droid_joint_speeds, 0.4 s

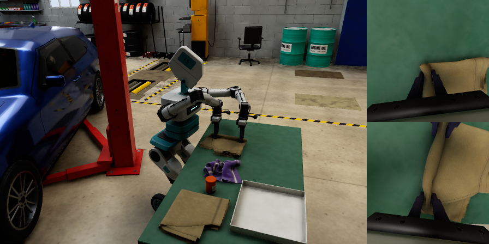R joints 125 2 -114 108 -61 69 78, 333 4 19, 3 -12 -99, 23 -97 12, 27. L joints 98 19 -95 79 100 -82 -107, 522 40 19, 3 -12 -99, 22 -97 13, 26. Torso joints 192. Base. Camera 1153 -1692 1022, -50 76 -42, 84 54 -3

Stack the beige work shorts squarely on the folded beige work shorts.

[0.01, 0.08, -0.02, 0.05, -0.02, 0.00, -0.03, 0.90, -0.01, -0.09, 0.01, -0.09, 0.00, -0.02, 0.00, 0.91, 0.000, 0.000, 0.000, 0.000]
